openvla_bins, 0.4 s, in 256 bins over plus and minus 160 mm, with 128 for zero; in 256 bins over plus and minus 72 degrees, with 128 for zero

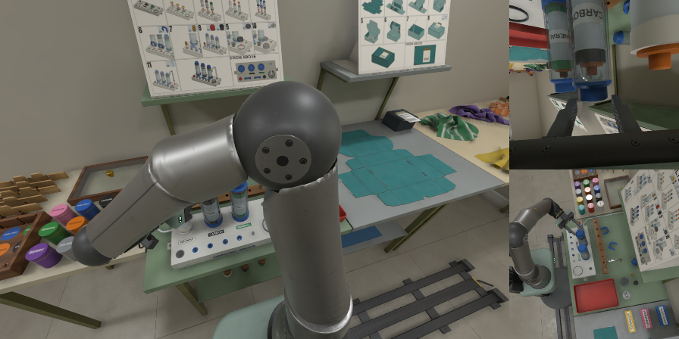R -144 44 505, 53 -36 77, -84 -37 41, 47. Base. Camera 604, 0 -73 -69

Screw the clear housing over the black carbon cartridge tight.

129 124 126 88 118 125 121 128 128 128
